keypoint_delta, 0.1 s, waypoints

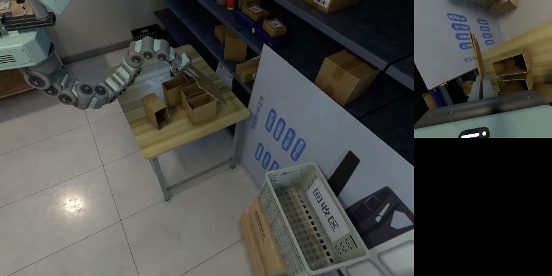R -63 875 1094, 61 77 20, -73 64 -25, 4. Base. Camera 2024, 0 80 60, 100 0 0

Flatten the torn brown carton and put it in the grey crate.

R499500500497502499504496501 B566428478
